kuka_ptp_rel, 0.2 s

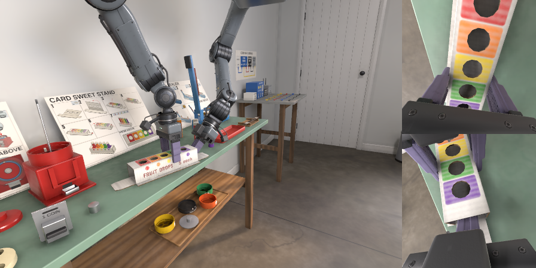R joints 31 11 -124 76 29 -33 57, 242 95 871, 44 55 -71, 78 -63 -1, 0. L joints 56 30 -119 93 -44 -31 23, 290 166 893, 0 1 -100, 82 -58 -1, 62. Torso joints 702. Base. Camera -29 788 1176, 30 -91 -29, -95 -29 -6

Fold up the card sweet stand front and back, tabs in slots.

R: GRIP(0.3)
L: PTP_REL {A1 -0.06, A2 -0.14, A3 0.05, A4 -0.24, A5 0.01, A6 0.08, A7 -0.05}
L: GRIP(52.1)
